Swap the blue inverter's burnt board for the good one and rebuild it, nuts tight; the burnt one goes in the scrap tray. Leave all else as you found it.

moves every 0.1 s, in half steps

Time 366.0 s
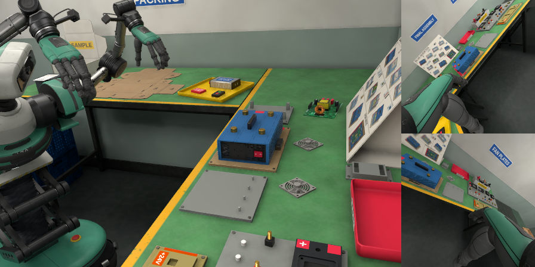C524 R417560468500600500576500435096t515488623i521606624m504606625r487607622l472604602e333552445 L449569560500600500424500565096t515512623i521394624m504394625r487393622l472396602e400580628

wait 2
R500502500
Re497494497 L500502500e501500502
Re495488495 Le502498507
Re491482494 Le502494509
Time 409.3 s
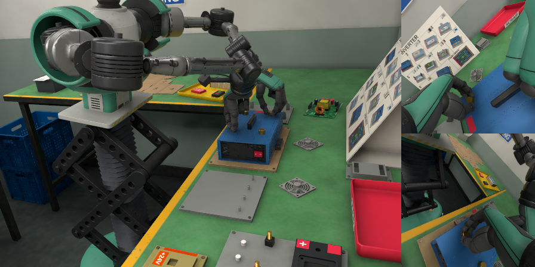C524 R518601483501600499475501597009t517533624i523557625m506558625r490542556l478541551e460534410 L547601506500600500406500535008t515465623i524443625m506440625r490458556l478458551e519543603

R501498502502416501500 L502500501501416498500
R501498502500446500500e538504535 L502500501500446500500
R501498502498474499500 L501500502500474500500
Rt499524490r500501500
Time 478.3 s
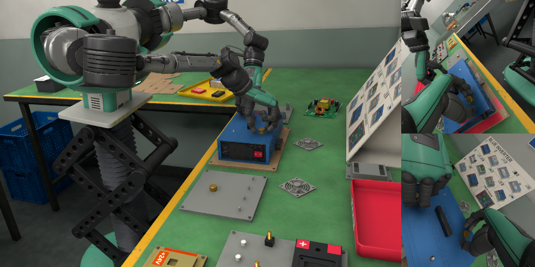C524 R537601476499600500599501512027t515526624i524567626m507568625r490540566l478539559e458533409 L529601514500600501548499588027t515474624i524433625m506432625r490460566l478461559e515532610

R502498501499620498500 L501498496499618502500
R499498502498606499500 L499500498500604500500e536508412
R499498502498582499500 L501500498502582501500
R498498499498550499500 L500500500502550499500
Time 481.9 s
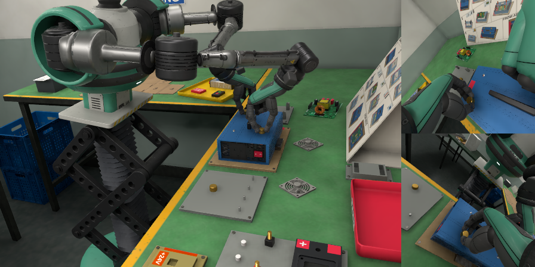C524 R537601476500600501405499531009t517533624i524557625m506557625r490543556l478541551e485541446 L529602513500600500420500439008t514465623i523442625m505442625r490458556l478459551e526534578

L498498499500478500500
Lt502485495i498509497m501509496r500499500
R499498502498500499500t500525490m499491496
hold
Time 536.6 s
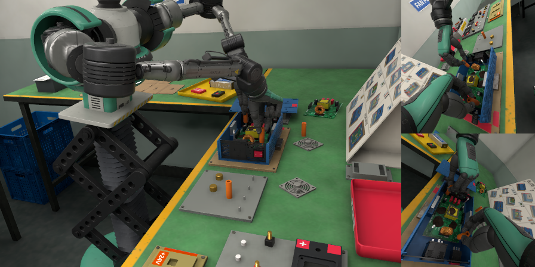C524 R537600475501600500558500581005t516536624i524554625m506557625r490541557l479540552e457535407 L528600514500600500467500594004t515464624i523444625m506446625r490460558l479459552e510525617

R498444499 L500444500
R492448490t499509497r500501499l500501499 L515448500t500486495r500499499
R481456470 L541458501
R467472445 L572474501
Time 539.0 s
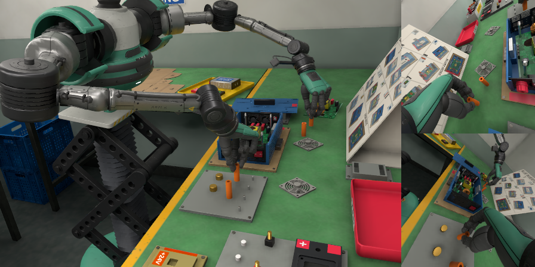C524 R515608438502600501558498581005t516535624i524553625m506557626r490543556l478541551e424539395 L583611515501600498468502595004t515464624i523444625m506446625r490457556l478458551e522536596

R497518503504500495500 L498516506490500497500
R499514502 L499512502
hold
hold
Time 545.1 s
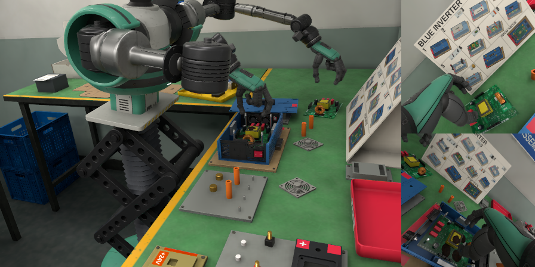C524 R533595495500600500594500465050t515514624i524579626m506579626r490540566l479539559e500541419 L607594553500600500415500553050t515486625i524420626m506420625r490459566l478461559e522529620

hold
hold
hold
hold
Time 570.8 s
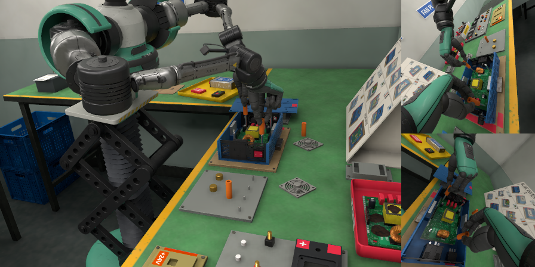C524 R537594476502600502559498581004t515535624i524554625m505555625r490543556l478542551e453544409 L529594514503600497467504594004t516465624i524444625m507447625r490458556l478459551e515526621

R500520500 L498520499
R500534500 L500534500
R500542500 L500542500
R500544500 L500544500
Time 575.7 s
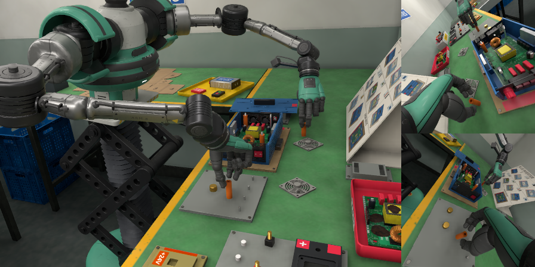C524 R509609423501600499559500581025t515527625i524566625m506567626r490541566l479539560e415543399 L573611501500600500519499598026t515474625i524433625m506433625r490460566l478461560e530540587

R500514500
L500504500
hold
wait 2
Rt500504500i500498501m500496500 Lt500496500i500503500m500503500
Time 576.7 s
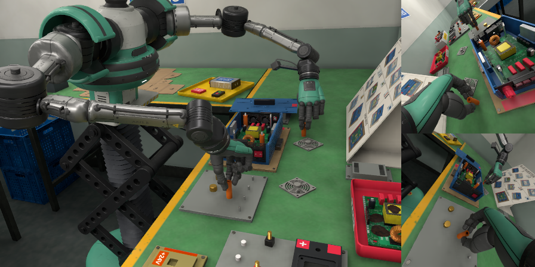C524 R509611423501600499559500581012t515533625i524561626m506560626r490541566l479539560e416543399 L573613501501600500519499598013t515467625i524439625m506439625r490460566l478461560e530541587

Rt500505500i500493500m500494500 Lt500494500i500505500m500505500
Rt500501499i500492499m500494499 Li500506500m500506500
Rt501506498i499496498m500497498r500500499 Lt500499499i500500499m500503500
Rt501513496i498496498m499496497r500500497l500500498 Lt501492497i499503498m500502498l500500499
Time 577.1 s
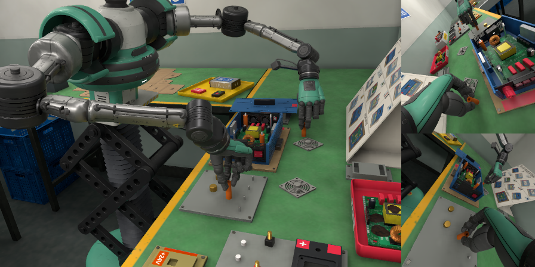C524 R509610423501600499559500581006t515533625i525554626m507555626r490541566l479539560e416543399 L573612501501600500519500598007t515465626i524442626m507444626r490460566l478461560e530541587

Rt502518494i498496498m499495497l501500497 Lt501485495i498505498m499504497r500500497l501500497
Ri498494497r500500497 Lt501486496
Ri498491497m500493497r500500497l501501497 Lt501489496r500500497l501499497
Lt501490497i499507498r500500497l501500497
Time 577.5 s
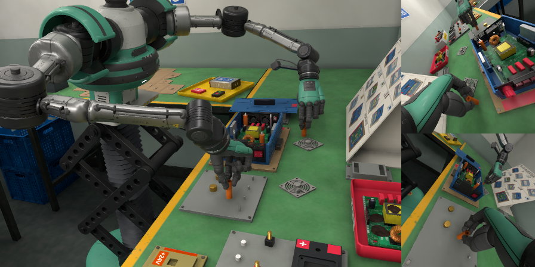C524 R509611423501600499559500581004t515537624i524556626m506556625r491541562l479539556e416543399 L573613501501600500519499598005t515462624i524441626m506443625r490460563l479461557e530541587

Rr500500497l500500498 Lr500500497l500500498
Rl500500498 Lr500500497l500500498
Rr499500497l500500498
R499492502 L500490500r500499497l500499498
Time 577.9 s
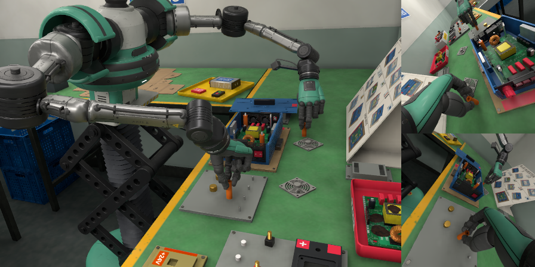C524 R509611423501600499559500581004t515537624i524556626m506556626r490540559l479540553e416543399 L573613501501600500519499598005t514462625i524442626m506443625r490460560l479460554e530541587

R499476502r500501498l500501498 L500474500
R500452500 L500446500
R500428500 L498418499r499499499l500499499e499458512
R500410508r499501499l500501499 L496402501500502500500e499452512
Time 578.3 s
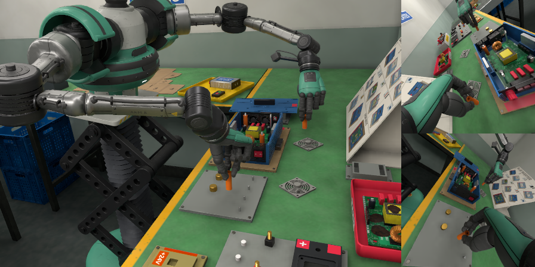C524 R509602423501600499559500581004t515537624i524556626m506556626r490541557l479541552e414541399 L573603501501600500519499598005t514462625i524442626m506443625r490459557l479459552e530537589

R502404521 L489404501499508502500e497456510
R506424545 L476428504499520502500r500499499l500499499
R512458576t501514495r500501499e517492498 L465456505499530502500
R516488600e534496499 L459482507502538501500t502488496m500505498r500499499
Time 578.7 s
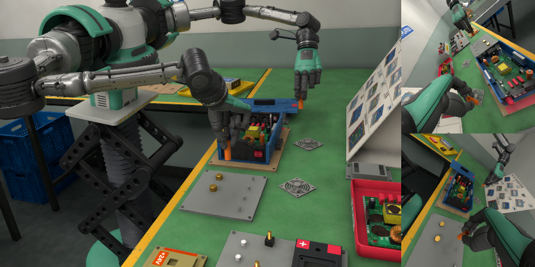C524 R510587431501600499559500581004t515537624i524556626m506556626r490542556l478542551e415539399 L569588502501600500531500595005t514462625i524442626m506443625r490458556l478458551e530530590

R518498611 L454494508502540501500t502487495i498507497m500506497r500499499
R516500610 L452500508501542502500
R516500608 L454500508499542502500t502487496
R516500608 L455500506499542502500
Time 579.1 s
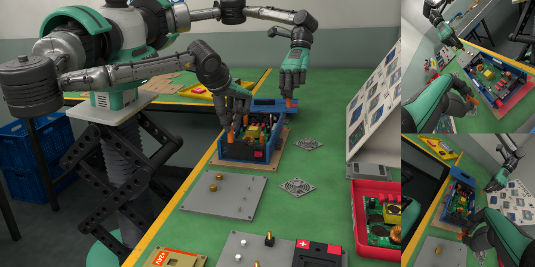C524 R513587453501600499559500581004t515537624i524556626m506556626r490543556l478542551e424539399 L560587504500600500557500582004t515462624i523442625m506443625r490457556l478458551e530531590

R516500610 L454500508500540500500i499508498e502498492
R515500606 L452500508502540501500e500494494
R514500599 L452498508502540501500i499508497e500494494
R511502580 L461504506501538502500
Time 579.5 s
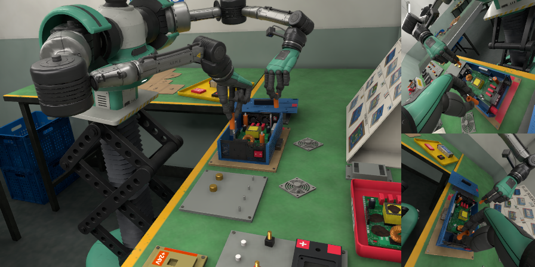C524 R516587475500600499559501581004t515537624i524556626m506556626r490543556l478542551e438541402 L551587505501600500578499563004t515462625i524442626m506443625r490457556l478458551e530531589

R508506556 L479508502499534502500
R504508530 L492508500499524502500
L498504499500512500500
hold
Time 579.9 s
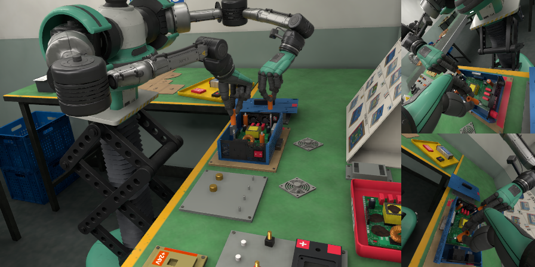C524 R518589483501600499559500581004t514537624i524556626m506556626r490543556l478542551e444542404 L548589506500600500588500548004t515462625i524443625m506443625r490457556l478458551e531532586

hold
hold
R499508498507500496500 L501510502499500502500
R497518495514500494500 L503518503497500503500
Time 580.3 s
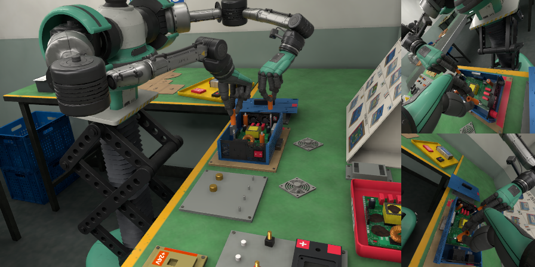C524 R517589483502600501559498581004t514537624i524556626m506556626r490543556l478542551e443542404 L548589506500600500588500548004t515462625i524443625m506443625r490457556l478458551e531533586

R497522495514500494500 L503522503497500503500
R499518498509500496500 L503518503
R500516500 L501516502
R500512500 L499512502
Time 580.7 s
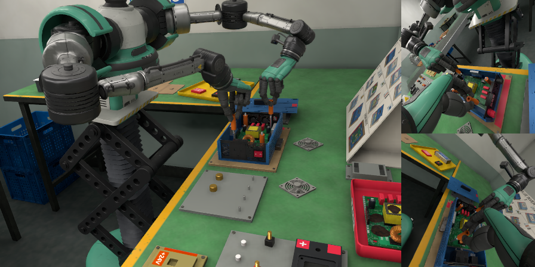C524 R517593482504600508559491580004t514537624i524556626m506556626r490543556l478542551e439545403 L548593506498600499588502548004t515462625i524443625m506443625r490457556l478458551e531535586

L500506500
R500502500t502514495i498491496
hold
hold
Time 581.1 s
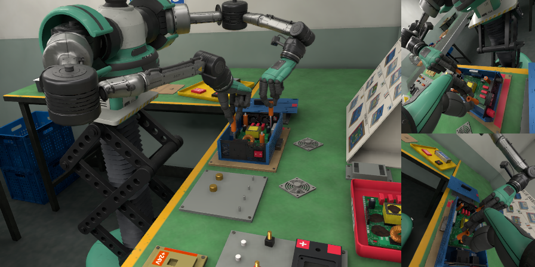C524 R517594482504600508559491580004t514537624i524555626m506556625r490543556l478542551e439545403 L548594506499600499588502548004t515462625i524443625m506443625r490457556l478458551e531536586

hold
R500512500 L500514500
R498528499 L500528500
R498542499 L500542500e499512498
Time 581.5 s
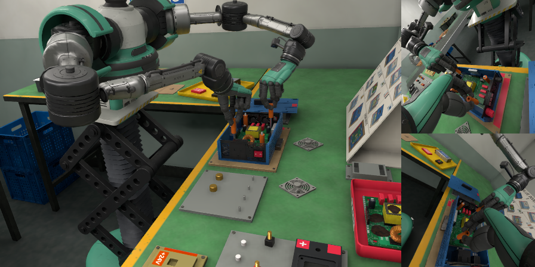C524 R517597482504600508559491580004t514537624i524555625m506556625r490543556l478542551e439546403 L548597506498600499588502548004t515462625i524443625m506443625r490457556l478458551e531537586

R500544500 L500544500e499512496
R500542500 L500542500e500514494
R500536500 L499536502
R500522500 L499522502
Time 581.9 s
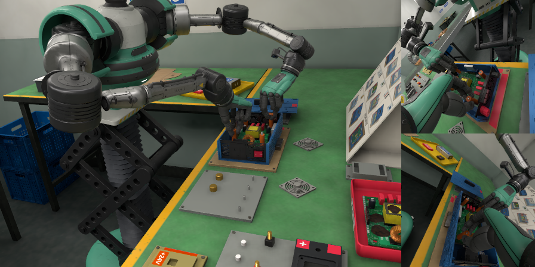C524 R517605482504600508559491580004t515537624i524555626m506556626r490543556l478542551e439549404 L548605506498600499588502548004t515462625i524443625m506443625r490457556l478458551e531540585

hold
Lt502490497i498507498m500504499
hold
Lm500504498
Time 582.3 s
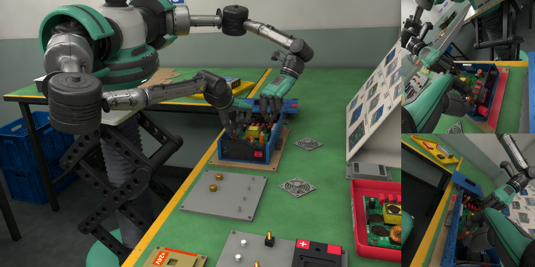C524 R517606482504600508559491580004t515537624i524555626m506556625r490543556l478542551e439550404 L548606506498600499588502548004t515462625i524442626m506443626r490457556l478458551e531540585

Rt501507498i499496498m500496498 Lt501495499i499504499m500502499
Rt500499500i500499500m500499500 Lt500499500i500500499m500500499
Ri500501500m500501500 Lt500501500i500499500m500499500
Rt500499500i500501500m500502500 L500500500t500501500i500499500m500499500
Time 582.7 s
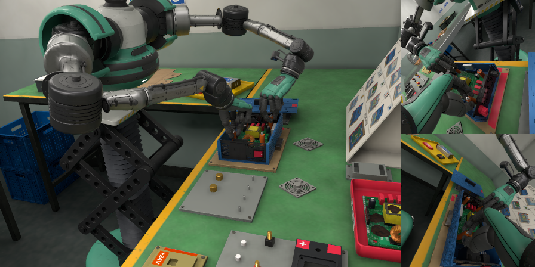C524 R517606482504600508559491580007t514535624i524556626m506557626r490543556l478542551e439550404 L548606506498600499588502548007t514463625i524441626m506441625r490457556l478458551e531540585

Rt500499500i500502500m500502500 Lt500502500i500498500m500498500
Rt500498500i500503500m500503500 Lt500503500i500498500m500497500
Rt500492500i499510499m500509499r500500503l500499503 Lt501509499i500491499m500491499r500501504l501502502
Rm500511499r500499504 Li500492500m500492500r500501503l500501503
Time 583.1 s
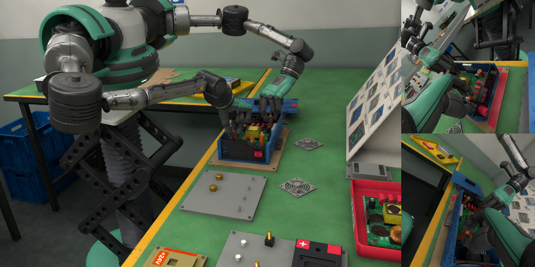C524 R517606482504600508559491580015t514532624i524561625m506562625r490542557l478541551e439550404 L548607506498600499587502548015t514467625i524437625m506437625r490458557l478458551e531540585

Ri500506500m500507500r500498507l501498506 Li500495500m500495500r500502506l501502506
Rt501498500m500501500 Lt500503500i499500500m500499500r500501504l500501504
R499490502r500500503l500500503 L500490500t500503501
R499474502r500500502l500500502 L500474500i500501500m500501500r500500502l500500502
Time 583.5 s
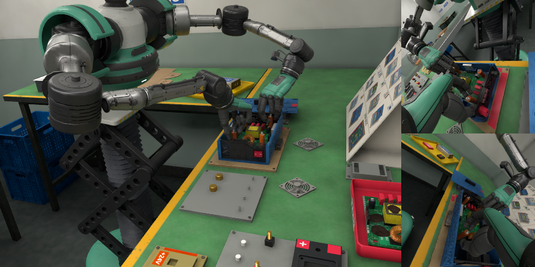C524 R517606482504600508559491580026t515527624i524567625m506568625r490541563l479540557e439549404 L548606506498600499588502548025t515473624i523432625m506432625r490459562l478460557e531540585

R498454493500498500500r500500502l500500502e495476495 L500452506500498500500r500500502
R491434481498496499500 L500434516500494500500r500500502
R482438454496490501500r500500502 L502438538500484500500t500499500r500500502l501500501
R471464424495484503500 L503464565500472500500e481478584
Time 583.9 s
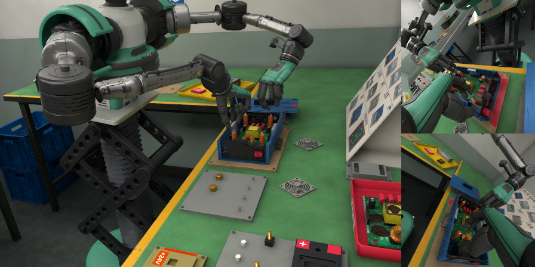C524 R516595478504600507556492582026t515526624i524567625m506568625r490541565l478539559e436544402 L549595510499600499585502552026t515474625i524433625m506433625r490459565l478460558e530535590

R465490401495480503500 L505488586500464500500l500500501e470486602
R460500394493480504500 L503498594502460501500r500500501l500501501e461492605
R460500394493480504500 L503498594502460501500e455496598
R461502398493480504500 L503502594502462499500e448498594
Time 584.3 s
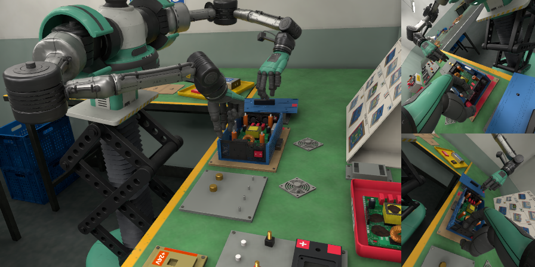C524 R508593458502600503545497589026t515526624i524567625m506568625r490541566l478539559e423542399 L549594528499600499568501573025t515473625i524433625m506433625r490459566l479461560e522533611

R470500413495482503500 L506498593502462499500
R478500436495486503500 L506500593502460499500
R486500461 L505504588502460501500
R493502481 L505512582500462500500
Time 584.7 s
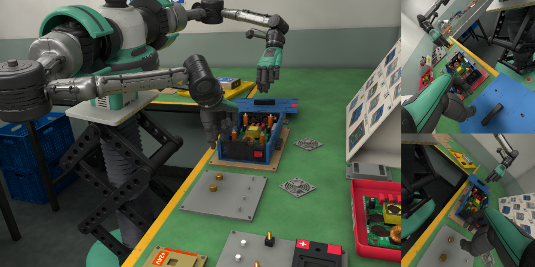C524 R504593444501600500536500593026t515526624i524567625m506568625r490541566l478539559e417540399 L551594546501600500546499589025t515473625i524433625m506433625r490459566l479461560e510534627

L502522561502468501500
L501532534502476499500
L501528511502484499500
L501516502
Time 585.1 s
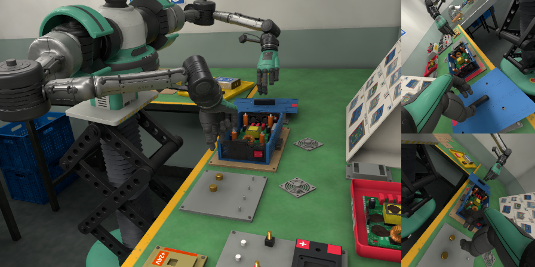C524 R503594443500600500536500593026t515526624i524567625m506568625r490541566l478539559e417540399 L551599554501600501529498596025t515473625i524433625m506433625r490459566l479461560e503535634

hold
hold
hold
L500510500498502501500
L502522499
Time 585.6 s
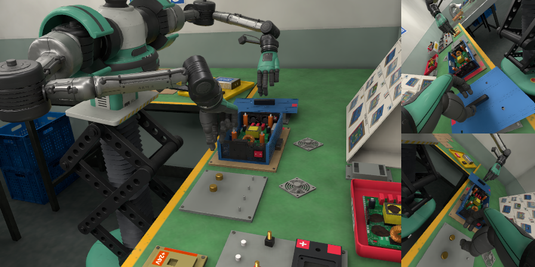C524 R503594443500600500536500593026t515526624i524567625m506568625r490541566l478540559e417540399 L551600554501600501528499596025t515473625i524433625m506433625r490459566l479461560e503536634

L502532501
L500534500
L500532500
L500526500
